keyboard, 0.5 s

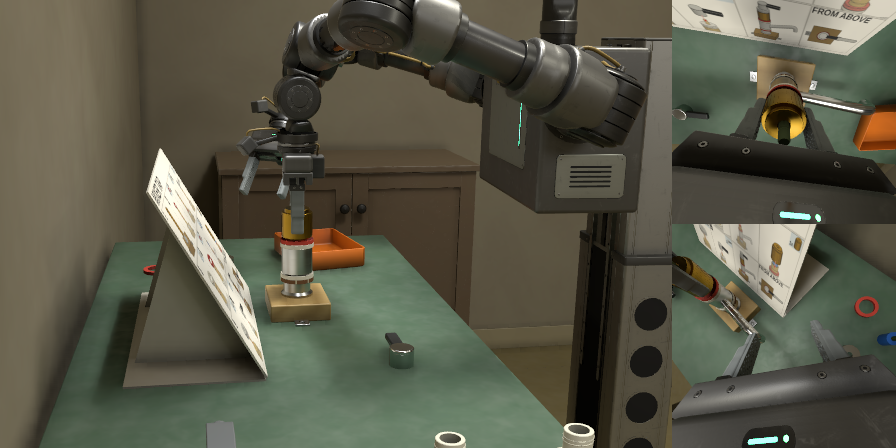R -134 285 1554, -27 79 -56, -90 0 44, 72. L -62 306 1363, 0 100 0, -8 0 100, 50. Base. Camera 1281, 0 22 98, 100 -1 0

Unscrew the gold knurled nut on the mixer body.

L> q62 x11
